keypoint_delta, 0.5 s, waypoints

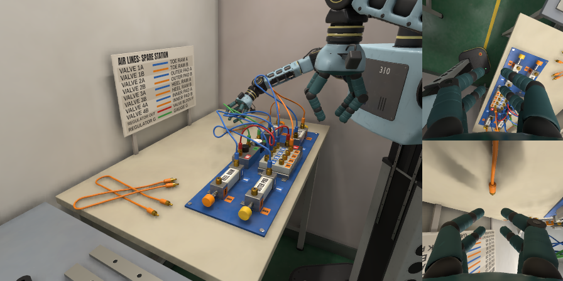R 93 413 1226, -68 61 -40, 51 0 -86, 27, tips 19 -21 131, 19 22 131, -19 21 131, -19 -21 131. L 243 165 509, 0 100 0, -98 0 20, 26, tips 18 21 131, 19 -21 131, -19 -21 131, -19 21 131. Base. Camera 495, -1 40 92, 100 2 0

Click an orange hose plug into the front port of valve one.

R491532495509500486493500512t500502500i500497500m500497500r500504500 L500500500i500499500m500500500r500500500 B500500500
